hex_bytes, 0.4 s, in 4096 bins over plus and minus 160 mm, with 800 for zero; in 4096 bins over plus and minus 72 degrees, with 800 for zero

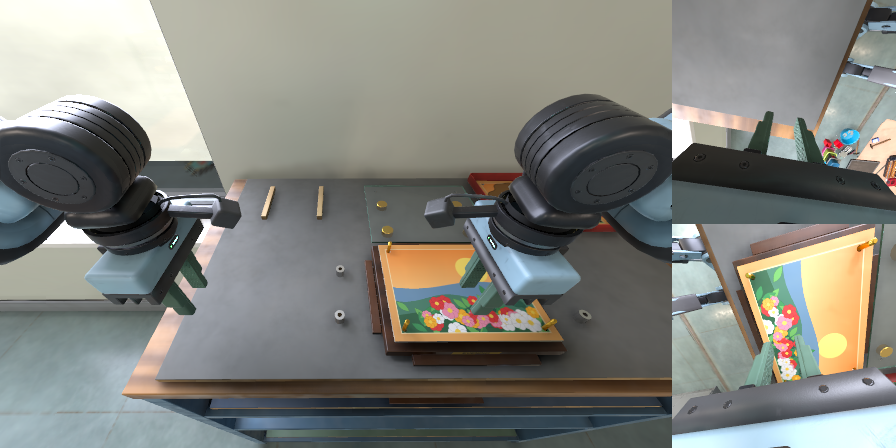R 192 299 171, 1 100 0, -1 0 100, 30. L -199 300 172, -1 100 -1, 0 -1 -100, 30. Base. Head 0 44. Camera 401, 0 70 72, 100 0 0

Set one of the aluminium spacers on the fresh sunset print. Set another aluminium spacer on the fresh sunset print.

800800800800800800B9E800800800800800800B9E80C4F7800800800
